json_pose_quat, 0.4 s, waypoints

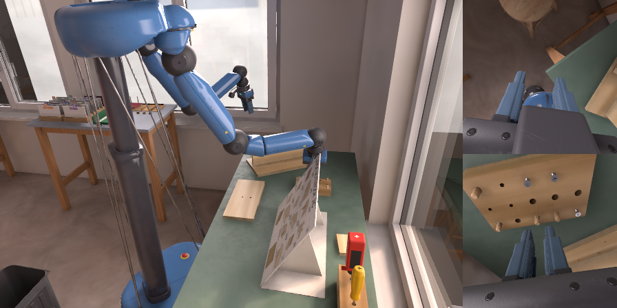R 603 -291 881, 25 31 -92, -76 65 1, 17. L 592 262 1003, 20 2 -98, 3 -100 -1, 39. Base. Camera -265 -1304 1648, 38 81 -46, 89 -45 -6
{"right": {"position": [0.603, -0.291, 0.881], "rotation": [0.183, -0.412, 0.888, 0.088], "gripper": 0.017}, "left": {"position": [0.592, 0.262, 1.003], "rotation": [0.008, -0.995, -0.015, -0.102], "gripper": 0.039}, "base": [0.000, 0.000, 0.000]}

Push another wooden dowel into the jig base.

{"right": {"position": [0.606, -0.290, 0.848], "rotation": [0.181, -0.409, 0.890, 0.083]}, "left": {"position": [0.593, 0.262, 1.003]}}
